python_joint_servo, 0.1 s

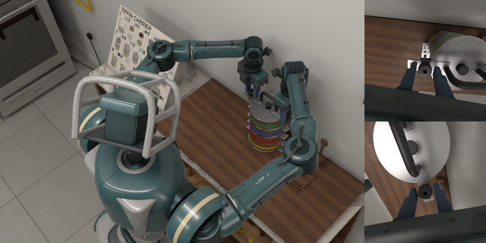R joints 100 14 -98 60 101 -90 -42, 575 -80 229, 0 0 -100, 100 -4 0, 33. L joints 100 14 -97 61 100 -90 39, 571 77 229, 0 -1 -100, -14 -99 1, 33. Torso joints 386. Base. Camera -217 -587 1378, 36 51 -78, 74 -67 -10
right.servo_j([1.744, 0.238, -1.702, 1.051, 1.762, -1.574, -0.730])
right.gripper.move(0.033)
left.servo_j([1.737, 0.244, -1.685, 1.071, 1.751, -1.578, 0.684])
left.gripper.move(0.033)
torso.move(0.386)
base.move(0.000, 0.000, 0.000)

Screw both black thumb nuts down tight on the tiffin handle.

right.servo_j([1.742, 0.241, -1.691, 1.055, 1.754, -1.578, -1.256])
left.servo_j([1.751, 0.247, -1.704, 1.079, 1.768, -1.564, 1.216])
torso.move(0.384)
